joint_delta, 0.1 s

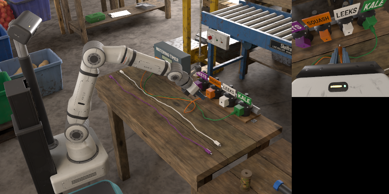R joints 19 15 102 19 26 -27, 664 -171 928, 63 -7 -77, -10 -100 0, 13. Torso joints 289. Base. Camera -128 -1329 1834, 33 77 -54, 90 -43 -7

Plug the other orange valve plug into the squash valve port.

R489518504621521317487 B500500500
